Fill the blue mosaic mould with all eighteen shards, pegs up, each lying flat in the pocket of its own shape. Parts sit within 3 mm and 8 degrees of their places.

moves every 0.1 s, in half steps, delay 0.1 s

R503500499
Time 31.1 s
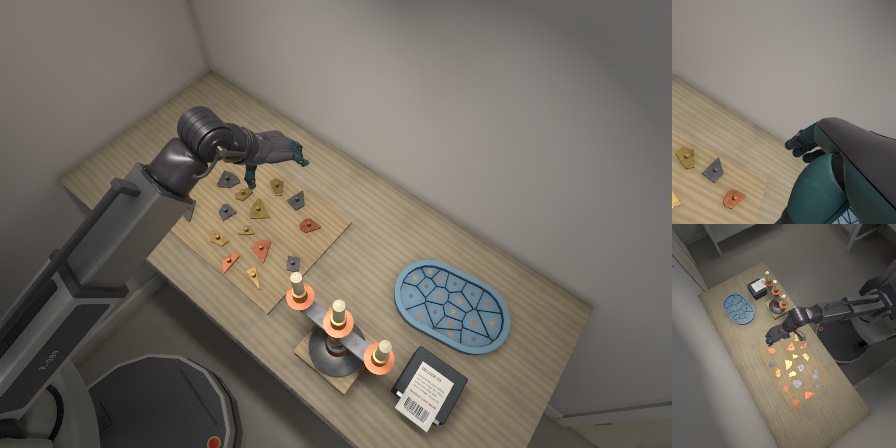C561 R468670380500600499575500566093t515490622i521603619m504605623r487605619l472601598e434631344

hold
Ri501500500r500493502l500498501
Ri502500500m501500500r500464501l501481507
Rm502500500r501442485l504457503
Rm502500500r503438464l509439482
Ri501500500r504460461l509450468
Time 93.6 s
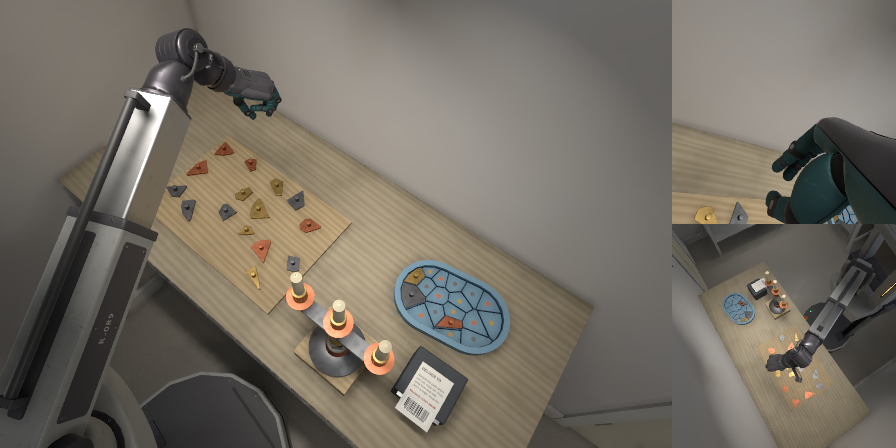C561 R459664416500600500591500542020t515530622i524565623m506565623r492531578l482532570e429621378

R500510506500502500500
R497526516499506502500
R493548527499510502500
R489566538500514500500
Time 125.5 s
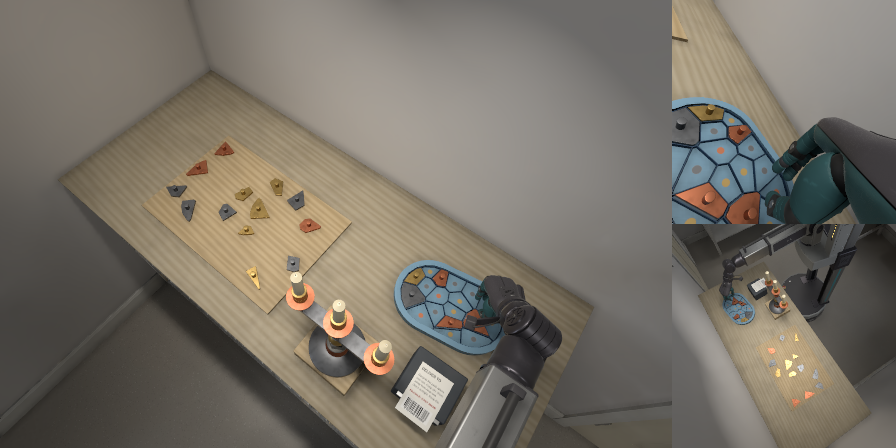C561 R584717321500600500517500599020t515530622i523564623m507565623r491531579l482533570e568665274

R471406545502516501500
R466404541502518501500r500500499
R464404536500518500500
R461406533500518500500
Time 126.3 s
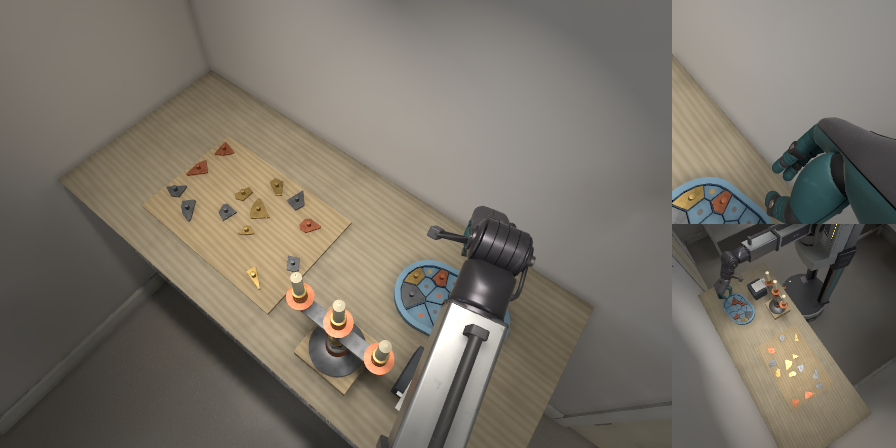C561 R565673340500600500547500588020t515530622i523564623m507565623r491531579l482532570e547630290

R421448544499532502500
R412466545499536502500
R407480541500536500500
R403490536500536500500
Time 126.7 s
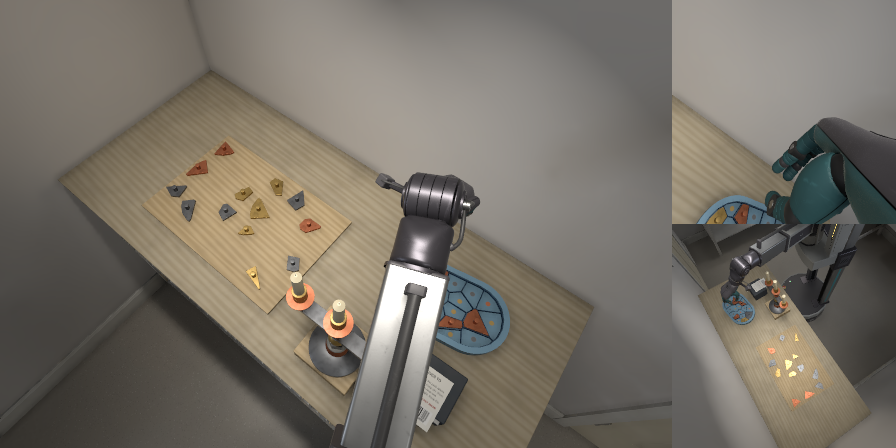C561 R546663349500600500568500574020t515530622i523564623m507565623r491531579l482532570e527619301

R400494532500536500500
R396498525499534502500
R397500517499532502500
R397500508500532500500
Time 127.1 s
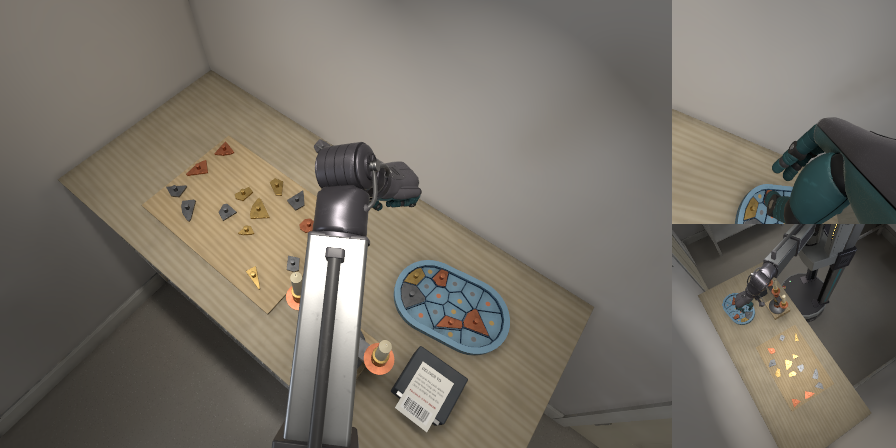C561 R523662355500600500585500553020t515530622i523564623m507565623r491531579l482532570e502618312

R393502503500532500500
R392506498499530502500
R394510494499528502500
R399520492499528502500
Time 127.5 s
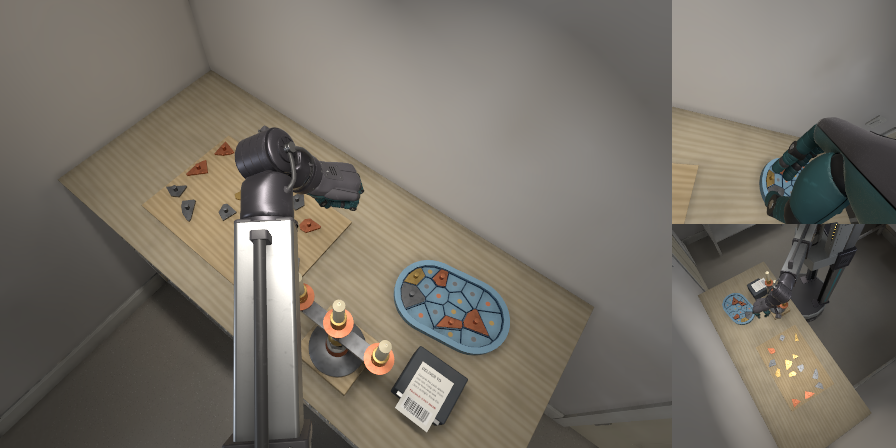C561 R498662355501600501595499531020t515530622i523564623m507565623r491531579l482532570e478618318

R405534492497526501500
R422558498497520501500
R441580505499514504500
R463596510499508504500
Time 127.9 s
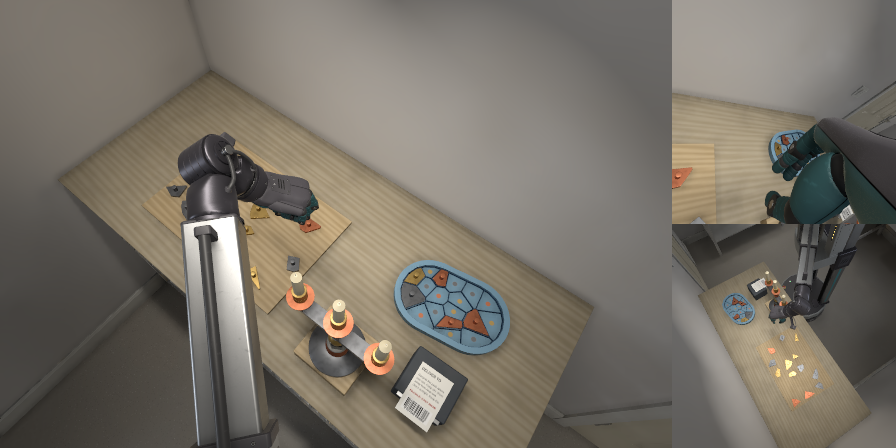C561 R478673354501600500599499513020t515530622i523564623m507565623r491531579l482532570e458625322

R481602512499504502500
R492606510
R499606508
R500606506
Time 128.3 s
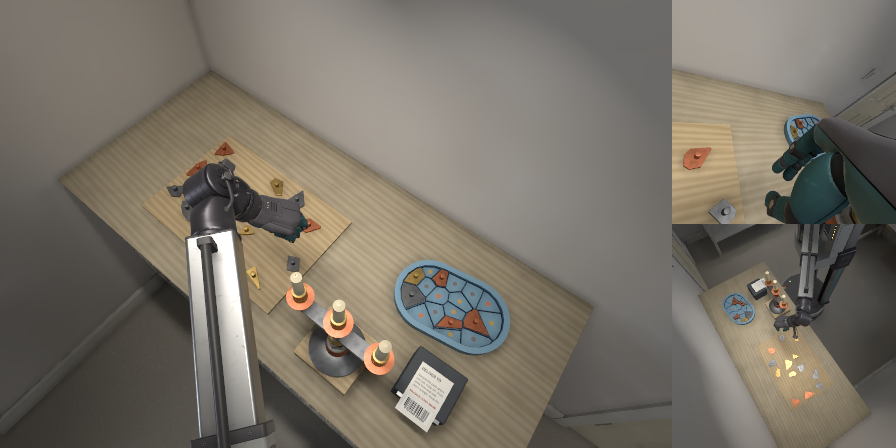C561 R474693356500600500600500510020t515530622i523564623m507565623r491531579l482532570e453644325

R501606503
R504604499
R504594499
R504568499
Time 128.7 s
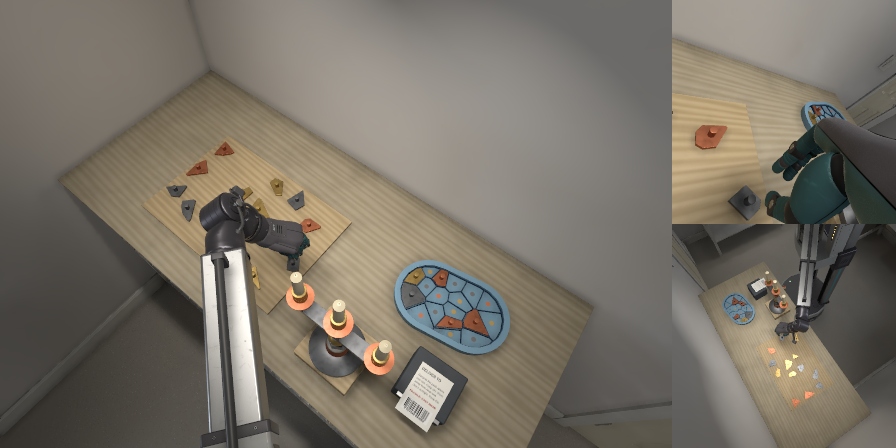C561 R474719357500600500599500510020t515530622i523564623m507565623r491531579l482532570e452665326

R503538499
R503518499
R503508499
hold
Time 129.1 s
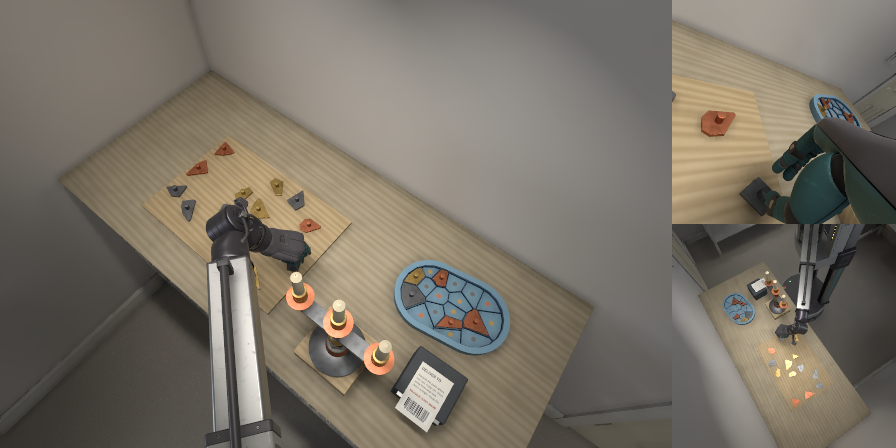C561 R474728357500600500599500510020t515530622i523564623m507565623r491531579l482532570e452674326

hold
hold
R503508499
R503518499
R502528501
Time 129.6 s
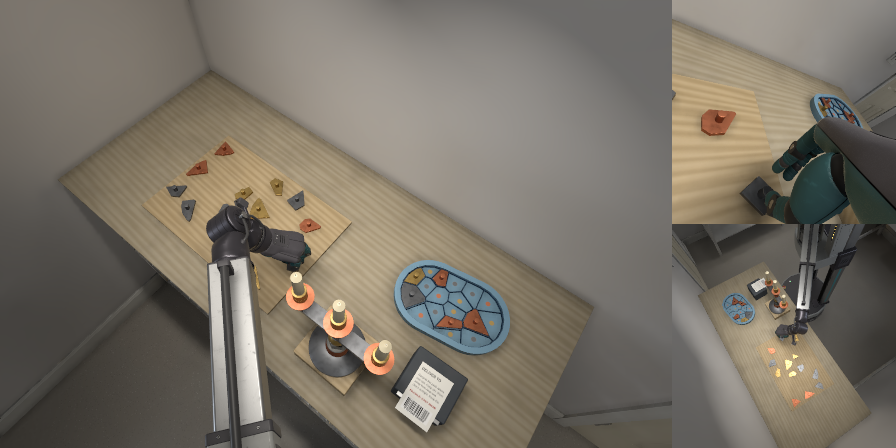C561 R474729357500600500599500510020t515530622i523564623m507565623r491531579l482532570e453675326

R502532501
R502526501
R503516499
R503508499
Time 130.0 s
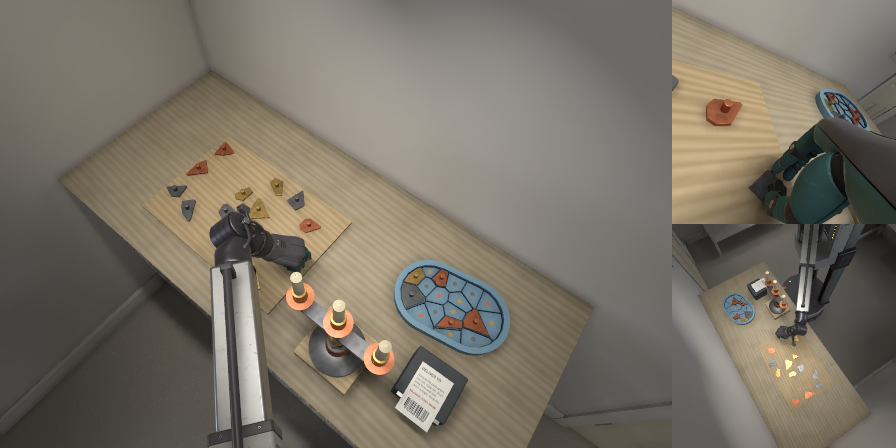C561 R474735357500600500599500510020t515530622i523564623m507565623r491531579l482532570e452681326

hold
hold
Rt500504500i500495499m500497500
Rt500505500i500493499m500495500
Rt500505500i500495499
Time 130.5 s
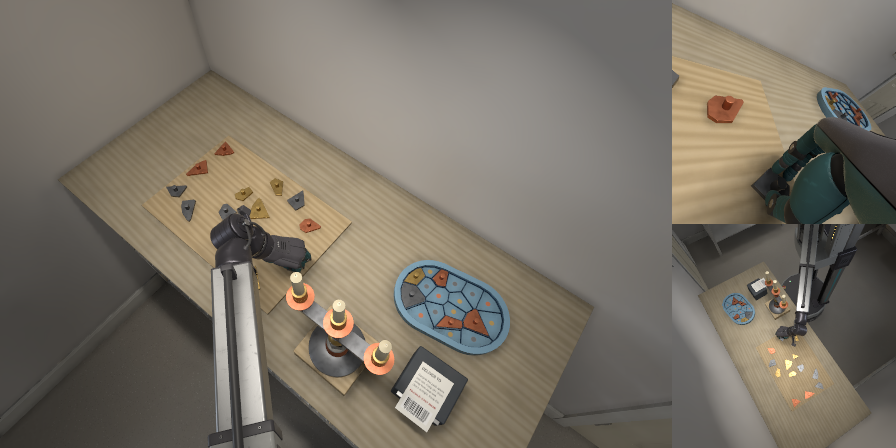C561 R474736357500600500599500510018t515531622i523564623m507565623r491531579l482532570e452682326

Rt500504500m500495500
Rt500504500i500497499m500495500
Rt500504500i500496499m500495500
Rt500499500m499500500
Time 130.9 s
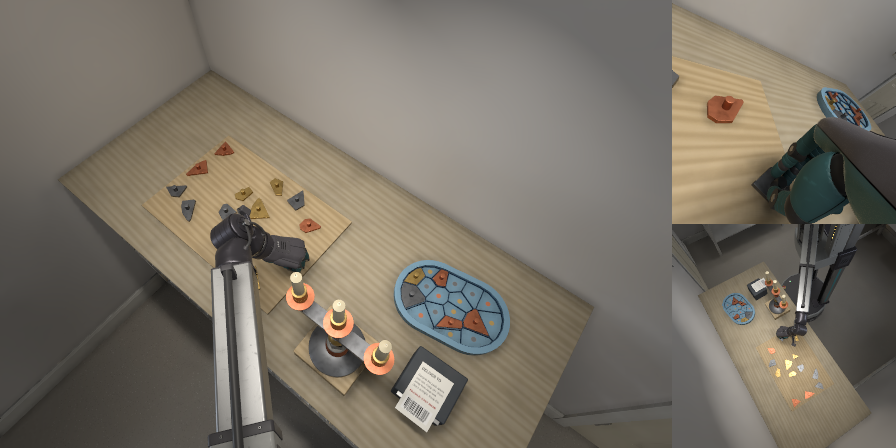C561 R474736357500600500599500510007t515536622i523557622m507559623r491531579l482532570e452682326

Rt500502499i500506501m500498499
Rt500506498i500506501m500497498r500499498l501500499
Rt500506498i500505501r500499496l501499497
Rl501499497
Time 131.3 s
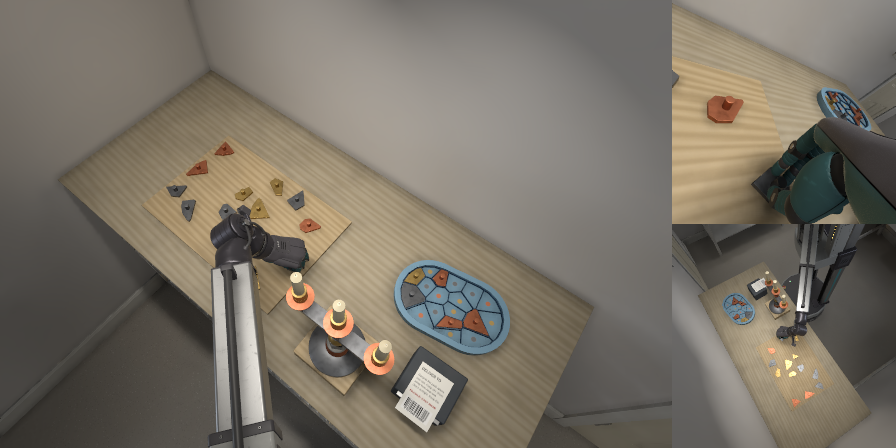C561 R474736357500600500599500510008t515536622i524561622m507558623r491531578l482532569e452682326

Rt500504499r500499496l501499497
Rr500499496
hold
hold
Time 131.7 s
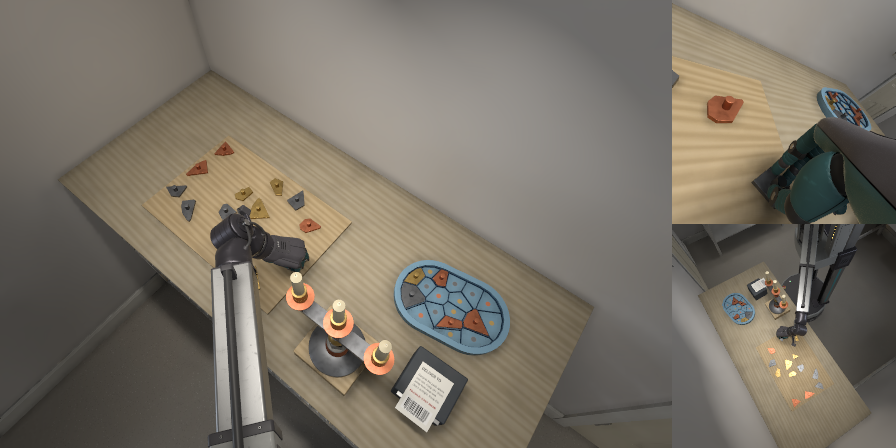C561 R474736357500600500599500510008t516537622i524562623m507559623r491530574l483531566e452682326

R503484499
R502466501
R504438501
R504414501
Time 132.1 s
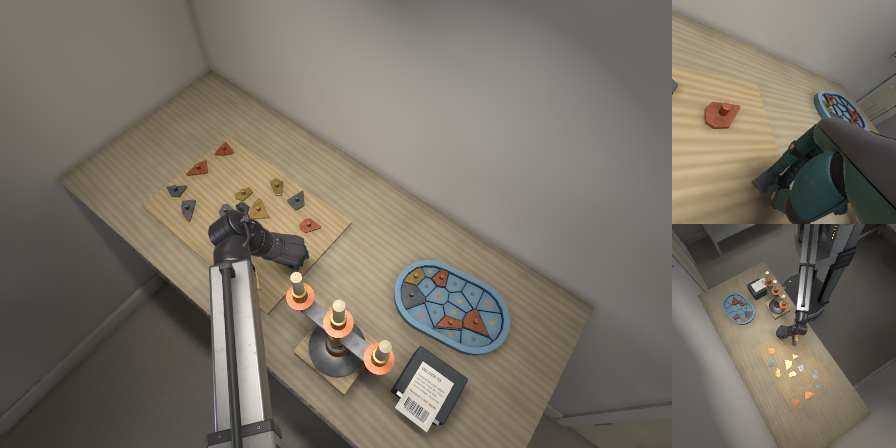C561 R473731357500600500599500510008t516537622i524562623m507559623r492530573l483531565e452679326

R505402504
R506396506500498500500
R508394503
R507392498500498500500
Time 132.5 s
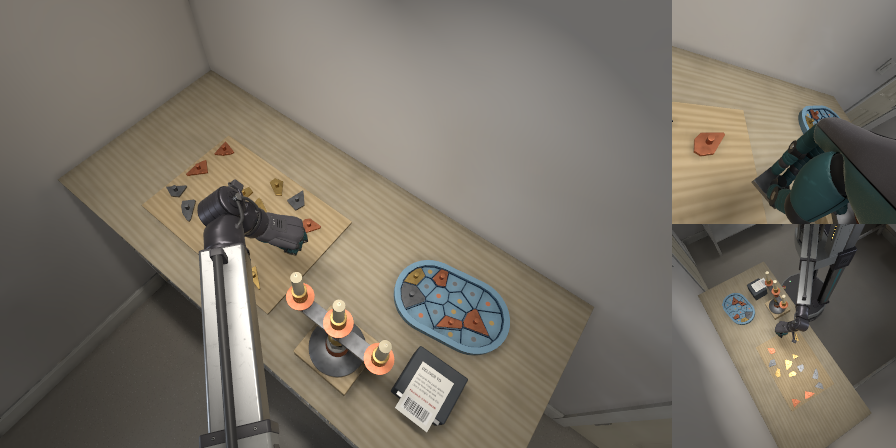C561 R474712358500600500599500511008t516537622i524562623m507559623r492530573l483531565e453661326

R510392497500496500500
R512394496500496500500
R515398495500494500500
R520398497500492500500
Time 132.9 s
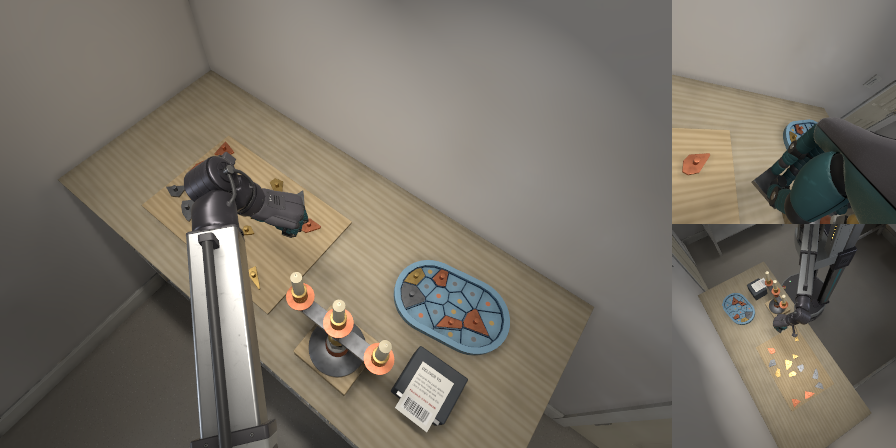C561 R476685357500600500599500514008t516537622i524562623m507559623r492530573l483531565e454640325

R535404504498486499500
R548414513500478500500
R560440523500470500500t498503499r500500498l501500500
R566464530500466500500
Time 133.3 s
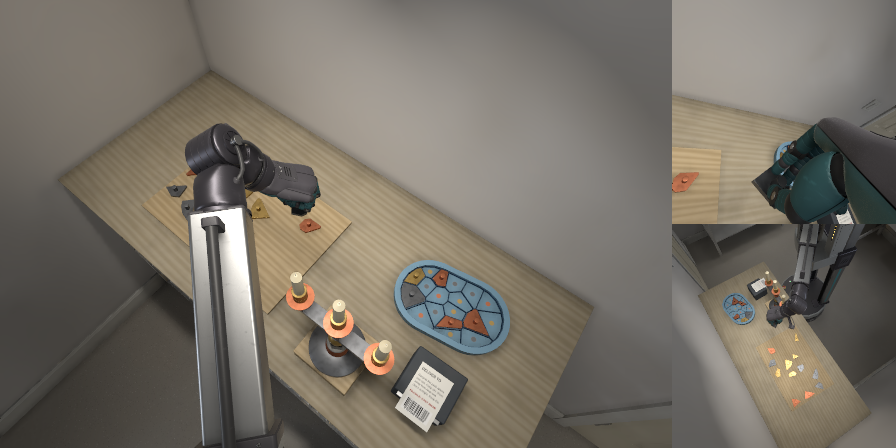C561 R484665359500600500596501527008t516537622i524562623m507559623r492530573l483531565e461622323

R566482534500464500500
R565492533503464499500
R563496533503464499500
R561498530502462501500
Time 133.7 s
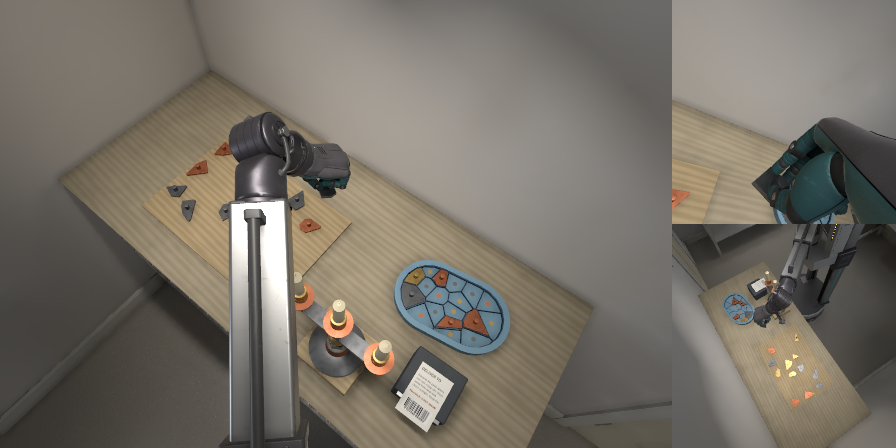C561 R497661366500600499585500552008t515537622i524562623m507559623r492530573l483531565e476617324

R559500525502464501500
R557500520502464501500
R556500516502464501500
R555500513502464501500
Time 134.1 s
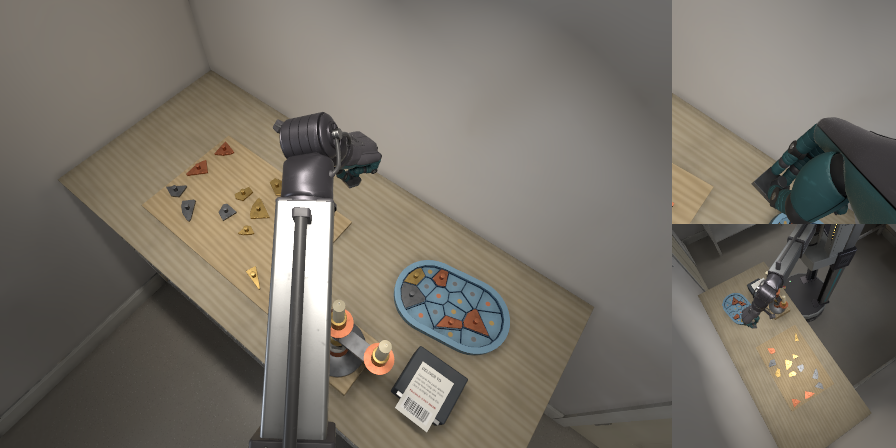C561 R509661372500600499567501574008t515537622i524562623m507559623r492530573l483531565e491617325

R552502508502464501500
R549502505502464501500
R551500501502464501500
R550498496500464500500
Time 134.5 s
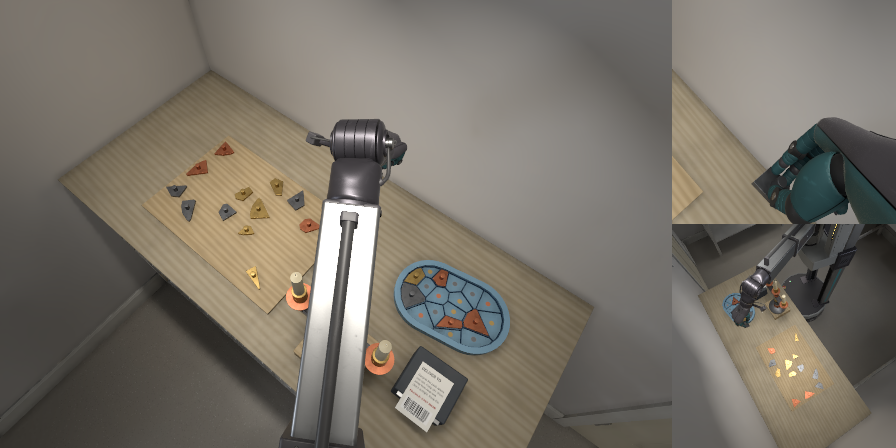C561 R520661374500600500544500590008t515537622i524562623m507559623r492530573l483531565e507617323

R548498489500464500500
R547500487502464501500
R546500482502464501500
R546500478500464500500
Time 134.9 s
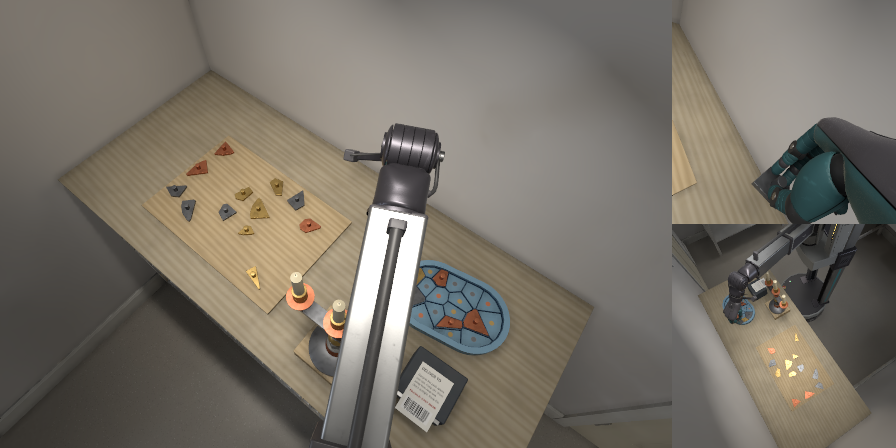C561 R531661372500600500517500598008t515537622i524562623m507559623r492530573l483531565e522617320

R545498474500464500500t500503499r500500498
R547498470500464500500
R544500465499466502500
R544500460499464502500
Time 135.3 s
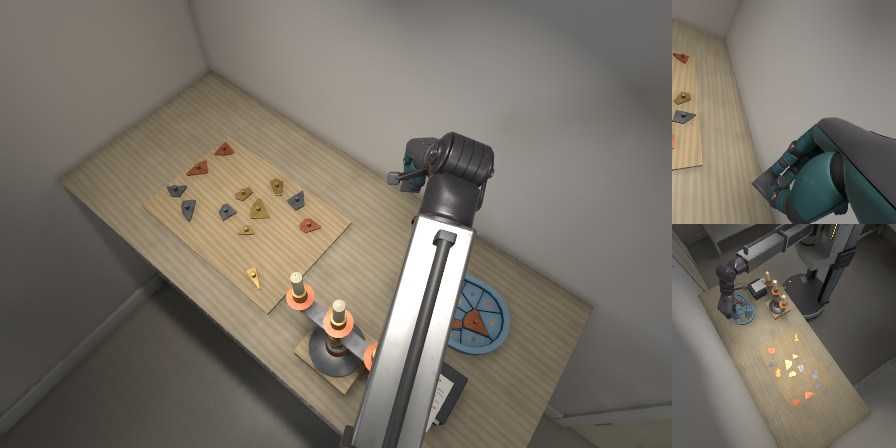C561 R540661366500600500490500599008t515537622i524562623m507559623r492530573l483531565e537617316

R545502456500464500500
R546504453500464500500
R547510451497464501500
R545518450497466501500
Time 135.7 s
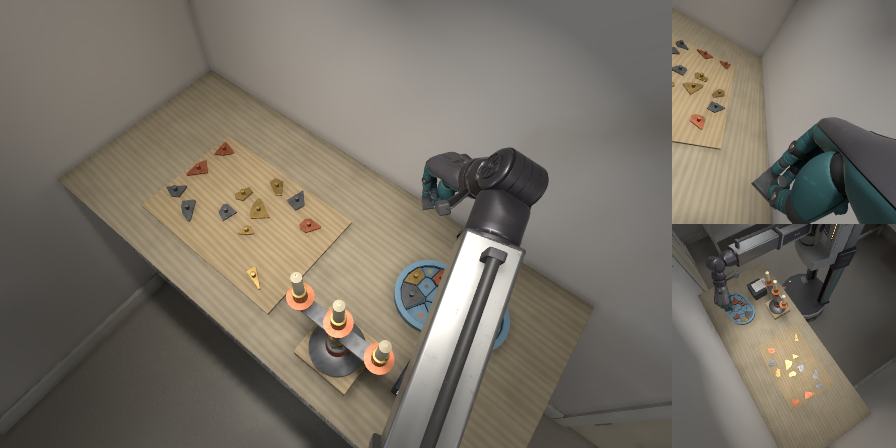C561 R550662356500600501462499593008t515537622i524562623m507559623r492530573l483531565e552618310

R546540455500466500500
R544564460500468500500
R535586474497474501500
R526600488497482501500
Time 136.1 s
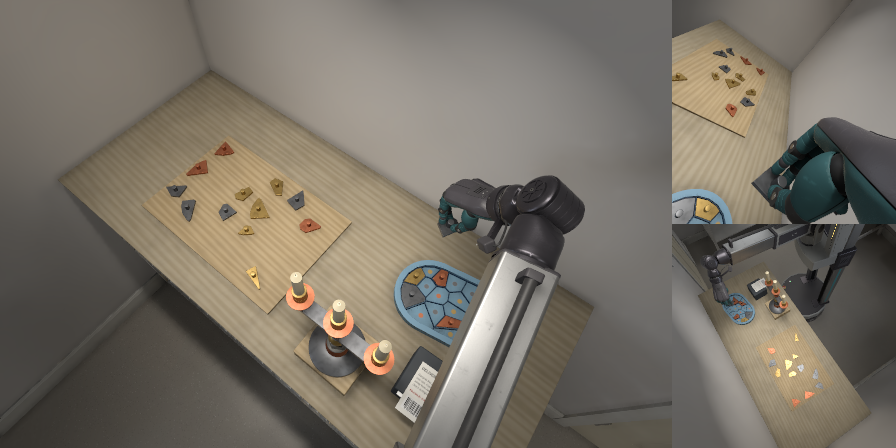C561 R559673347500600501441499580008t515537622i524562623m507559623r492530573l483531565e565625305

R517604495498488499500
R510604497500490500500
R506604496500490500500
R503604492500488500500
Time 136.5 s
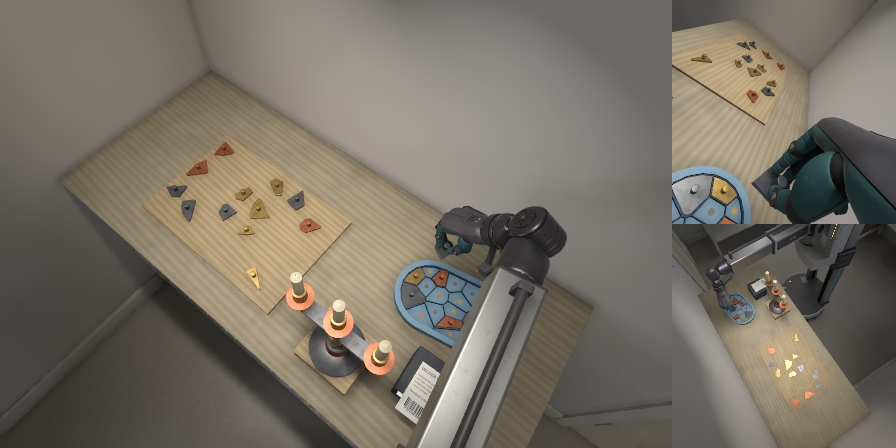C561 R561696346499600500433500574008t515537622i524562623m507559623r492530573l483531565e570645306

R498600487500486500500
R496596482501482498500
R493578476501476498500
R492560474500474500500
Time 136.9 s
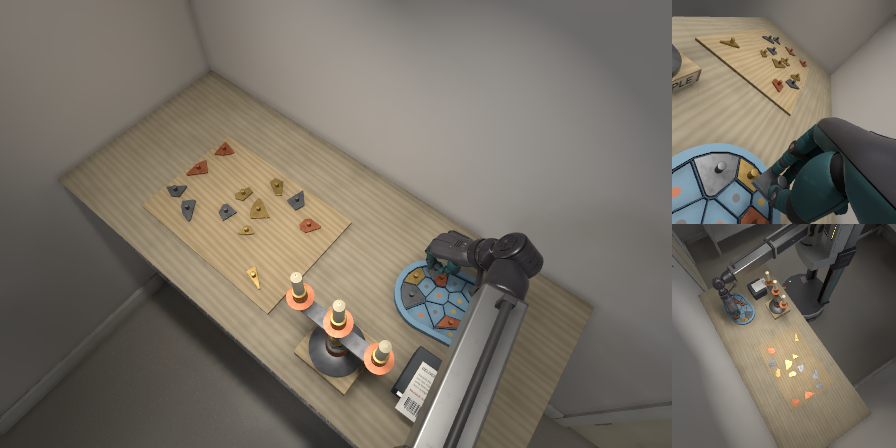C561 R561718343500600500424500565008t515537622i524562623m507559623r492530573l483531565e572665306

R496542482500482500500
R499532491
R501518496
R503506499
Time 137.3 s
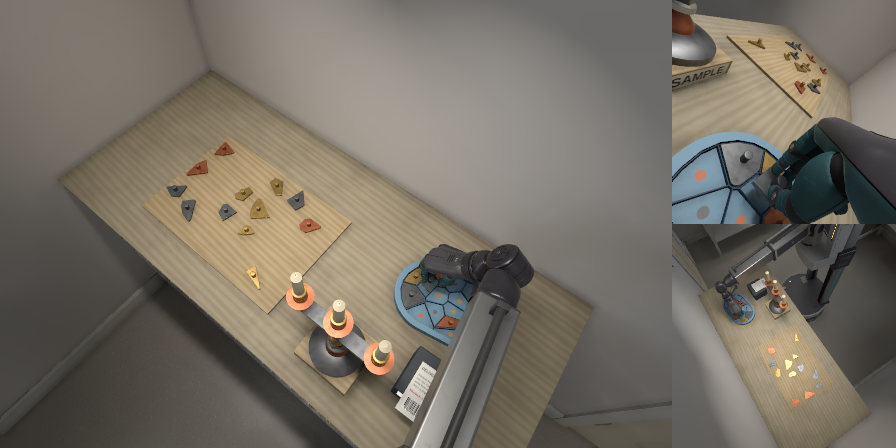C561 R560727340500600500417500556008t515537622i524562623m507559623r492530573l483531565e572674306

R503500499
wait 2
R502502501
R502506501
R500510500
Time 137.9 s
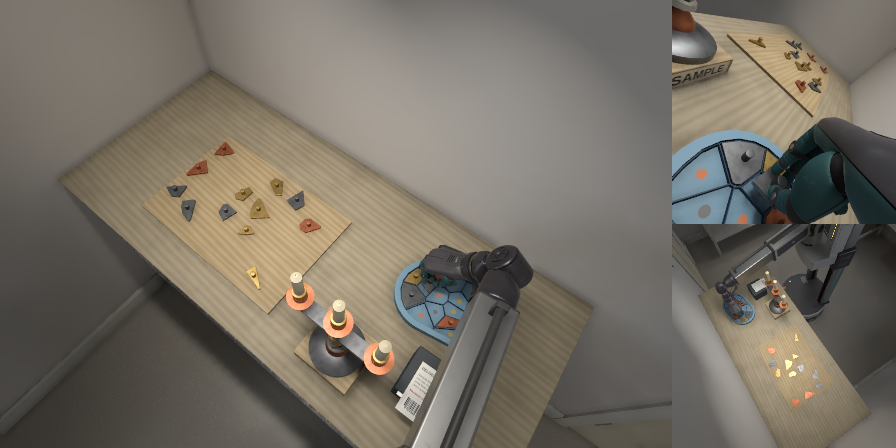C561 R560728340500600500417500556008t515537622i524562623m507559623r492530573l483531565e572675306

R500510500500502500500
R502510501
R502510501
R503510499
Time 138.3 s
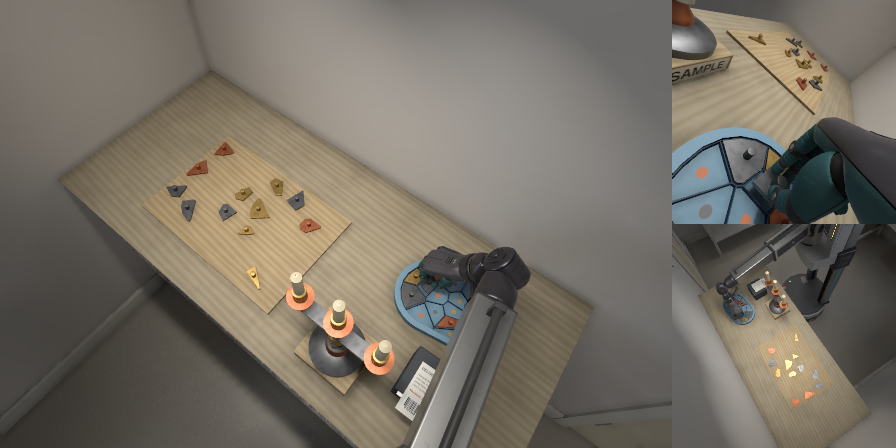C561 R559731340500600500418500557008t515537622i524562623m507559623r492530573l483531565e572677306

R501510498
R501510498
R502510501
R502510501
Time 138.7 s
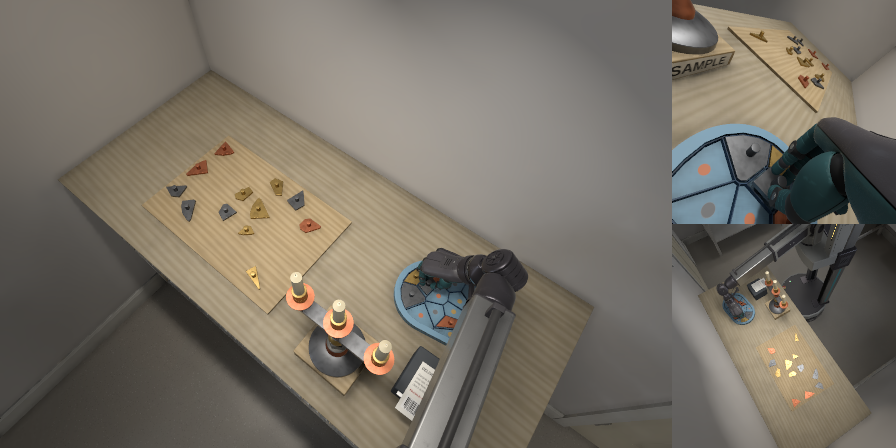C561 R559733340500600500418500557008t515537622i524562623m507559623r492530573l483531565e572679306

R501510498
R501506498
R503502499
hold
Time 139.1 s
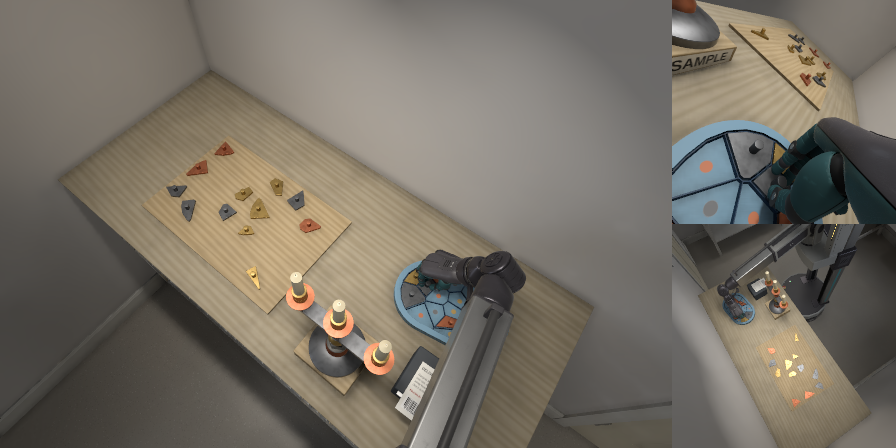C561 R559735340500600500418500557008t515537622i524562623m507559623r492530573l483531565e572681306

hold
Rt500503499
Rt500501500m500498500r500500499
Rt500499500m500501500r500500499
Ri500501500r499500500
Rt500499500r499500500
Rt500499500i500502500m500501500r500500499
Rt500498500i500503500m500502500r500500499
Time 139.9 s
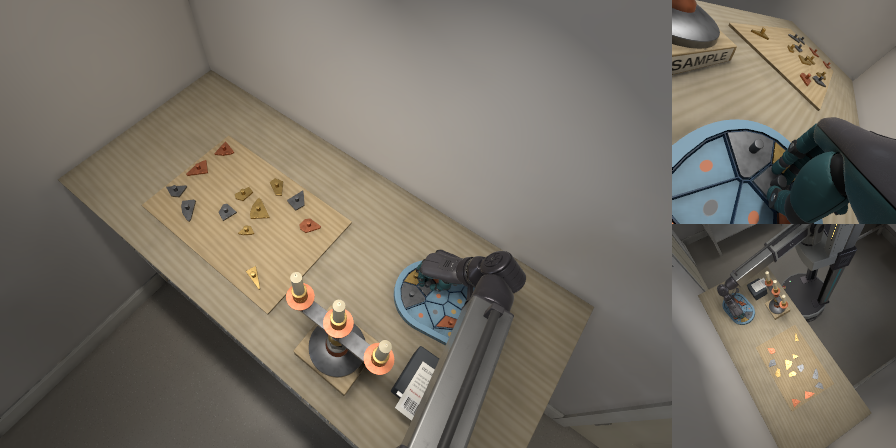C561 R560735340500600500418500557011t515536622i524563623m507560623r491530573l483531565e572681306

Rt500496500i500504500m500504500
Rt500495500m500505500r500500501l500500501
Rr500501503l500500502
Ri500500501
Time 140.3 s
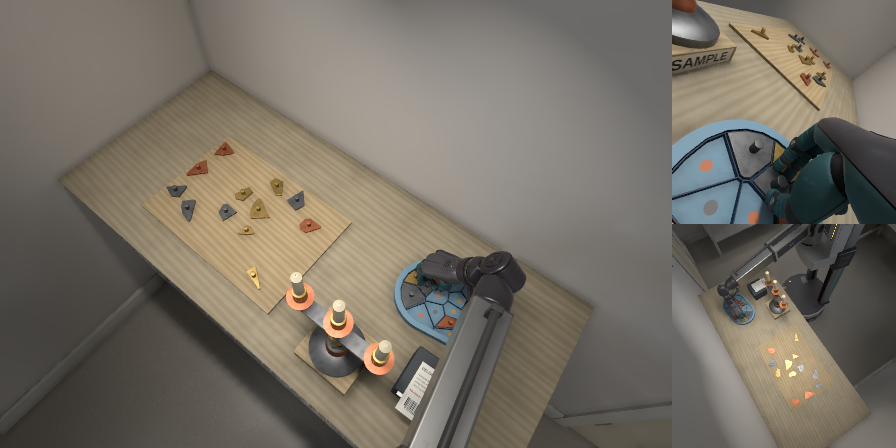C561 R560735340500600500418500557019t515532622i524566623m507564623r492530574l483531565e572681306

R501488498i500499501r500501503l500501502
R502472501i500498500l500501503
R499448508500504500500l500501504
R497422520500512500500r500500501
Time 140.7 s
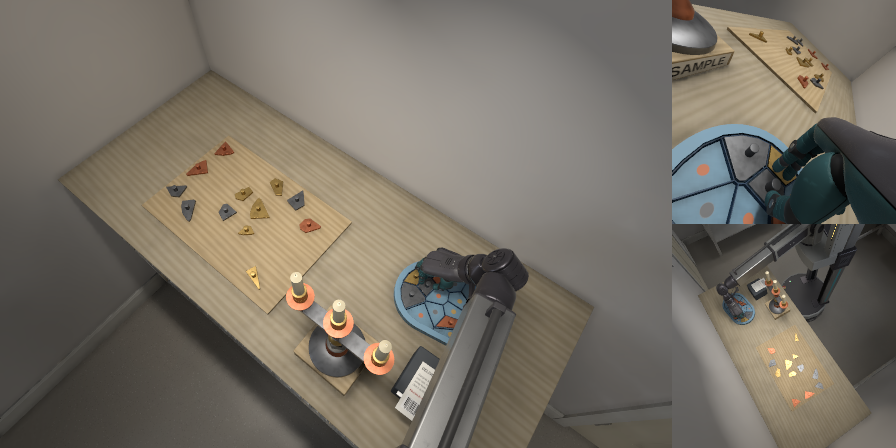C561 R560732340500600500418500557020t515530622i524566623m507566623r492531577l483531567e572679306

R494408530499518502500l500501502
R490402535499520502500
R489398530500518500500
R491394520500512500500
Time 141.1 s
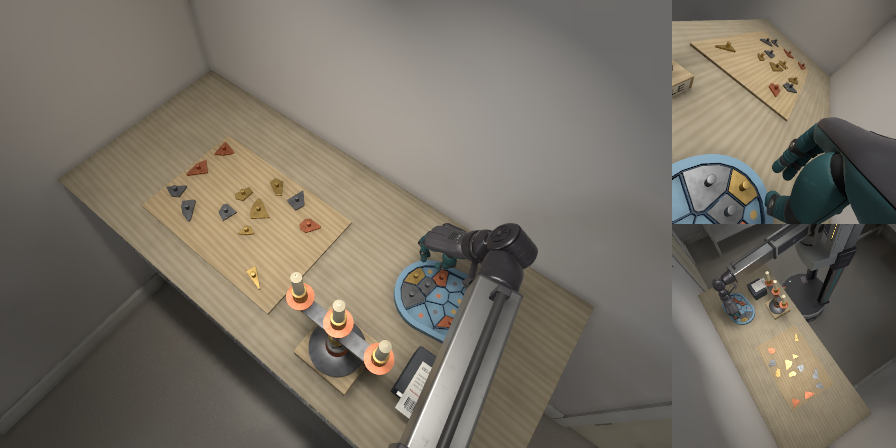C561 R557710347500600499426500568020t515530622i524565623m507566623r492531578l482532570e569662309

R489392513502508501500
R487394508502508501500
R484394503500508500500
R483392500500506500500
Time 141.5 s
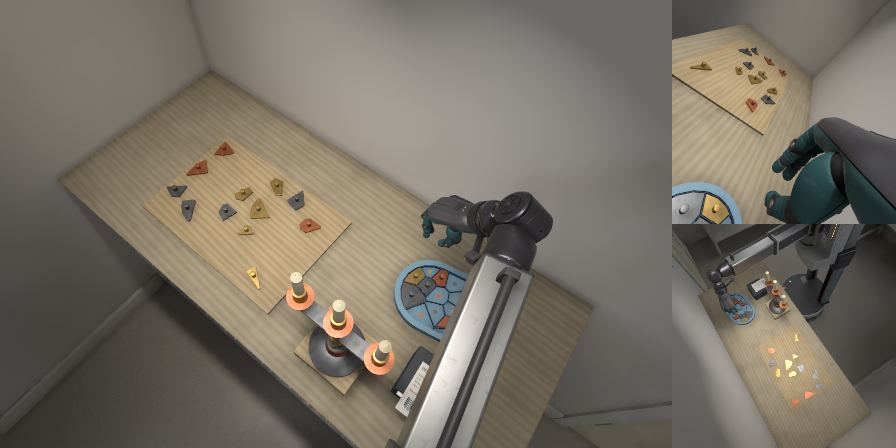C561 R554687350500600500432500573020t515530622i524565623m507566623r492531578l482532570e565642311

R482392498500504500500
R481394493499504502500
R469406498
R456420506
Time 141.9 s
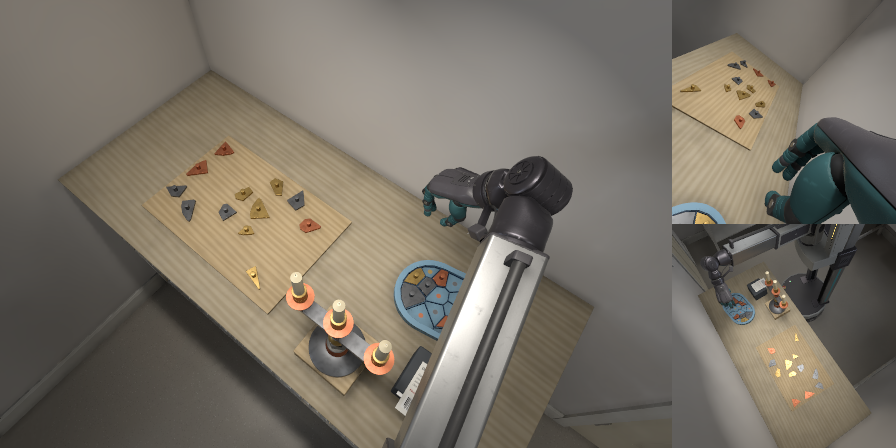C561 R549663350500600500434500575020t515530622i524565623m507566623r492531578l482532570e561621310

R454450511500496500500
R464480513500494500500
R480494510
hold
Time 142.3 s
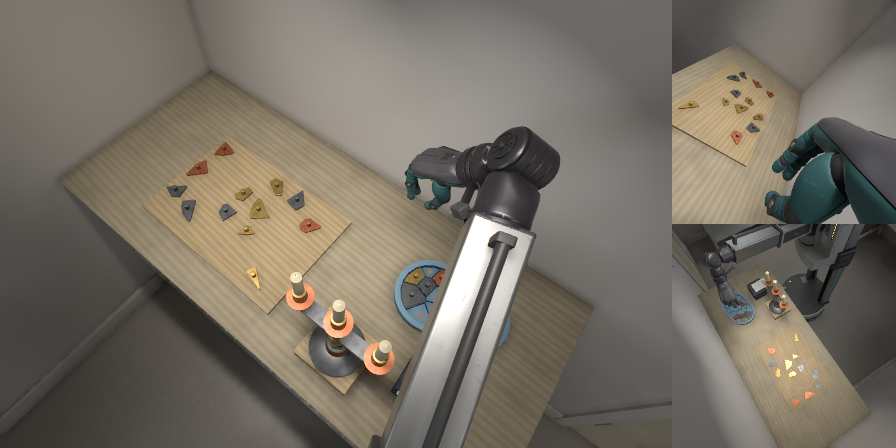C561 R540654352500600499432501574020t515530622i524565623m507566623r492531578l482532570e553611312

hold
hold
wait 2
B499504500
B498511500
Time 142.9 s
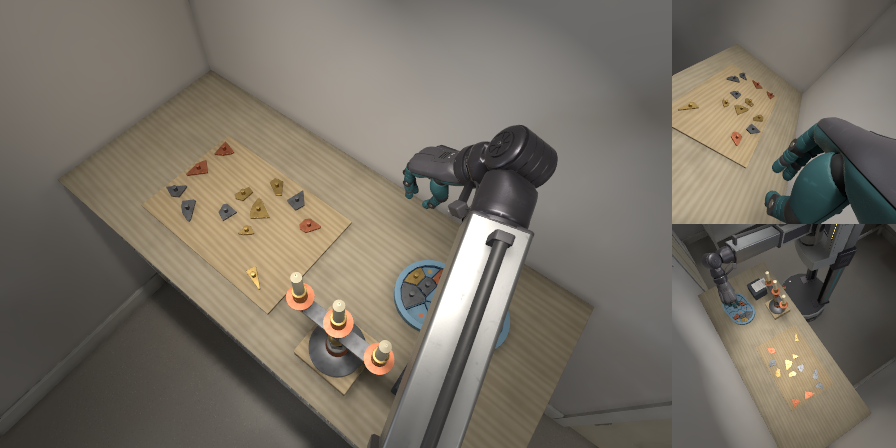C561 R540654352500600499432500574020t515530622i524565623m507566623r492531578l482532570e552610313

R497500501 B497517500
B496523500
B494529500
B493535500
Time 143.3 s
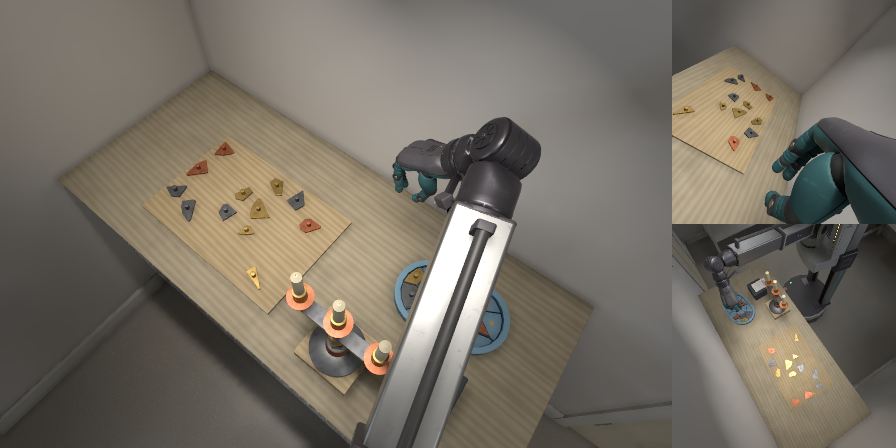C561 R534654357500600500432500574020t515530622i524565623m507566623r492531578l482532570e546611317

B493540500
B492544500
B491548500
B490551500
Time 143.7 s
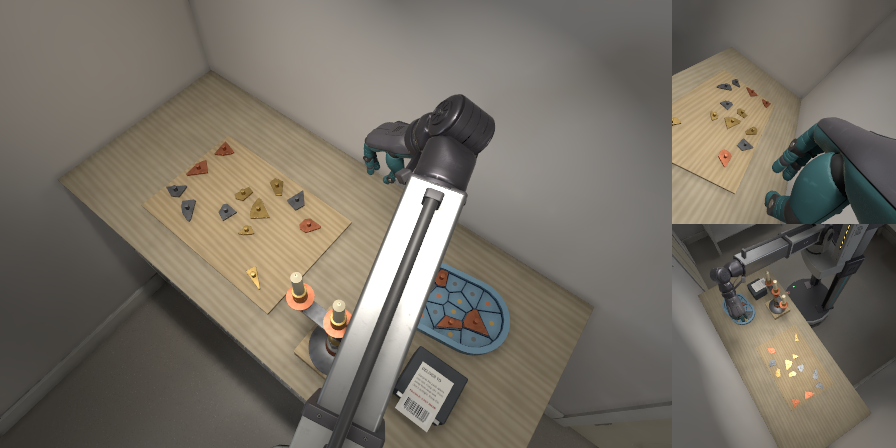C561 R520654368500600500432500574020t515530622i524565623m507566623r492531578l482532570e532611328

B489553499
B489555499
B490556500
B490555500
